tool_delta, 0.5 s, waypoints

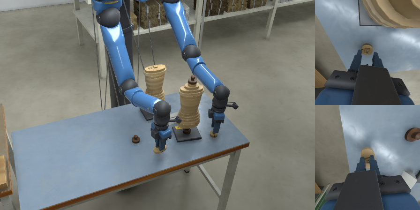R 44 1096 1088, 0 100 0, -60 0 80, 17. L 330 1117 1247, 0 100 0, -4 0 100, 34. Base. Camera 1166, 2 62 79, 100 -3 0

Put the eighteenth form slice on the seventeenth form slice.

R500500500500500500483 L501498504500500505500 B500500500
